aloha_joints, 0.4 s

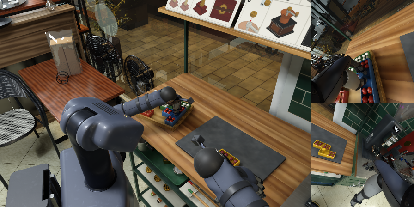R joints 114 35 -82 131 -98 97 -85, 404 -76 1090, 0 0 -100, 100 0 0, 96, tips 15 -12 123, 21 106 124, 4 106 125, -13 107 122, -28 104 102. L joints 6 63 6 109 28 -94 59, 465 552 906, -2 10 -100, -60 -80 -6, 7, tips 15 -36 124, 24 -55 126, 6 -59 125, -10 -43 56, -22 -42 51. Torso joints 645. Base. Camera 90 -434 1761, 21 77 -60, 95 -31 -7
[0.103, 1.099, 0.099, 1.908, 0.493, -1.645, 1.025, 0.07, 0.015, -0.036, 0.124, 0.024, -0.055, 0.126, 0.006, -0.059, 0.125, -0.010, -0.043, 0.056, -0.022, -0.042, 0.051, 1.982, 0.617, -1.435, 2.294, -1.715, 1.696, -1.487, 1.00, 0.015, -0.012, 0.123, 0.021, 0.106, 0.124, 0.004, 0.106, 0.125, -0.013, 0.107, 0.122, -0.028, 0.104, 0.102, 0.645, 0.000, 0.000, 0.000]

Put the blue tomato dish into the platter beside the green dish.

[0.089, 1.088, 0.094, 1.904, 0.476, -1.630, 1.032, 0.00, 0.018, -0.052, 0.118, 0.022, -0.047, 0.123, 0.006, -0.052, 0.122, -0.011, -0.043, 0.056, -0.022, -0.042, 0.051, 1.982, 0.619, -1.434, 2.296, -1.715, 1.696, -1.486, 1.00, 0.015, -0.012, 0.123, 0.021, 0.106, 0.124, 0.004, 0.106, 0.125, -0.013, 0.107, 0.122, -0.028, 0.104, 0.102, 0.645, 0.000, 0.000, 0.000]
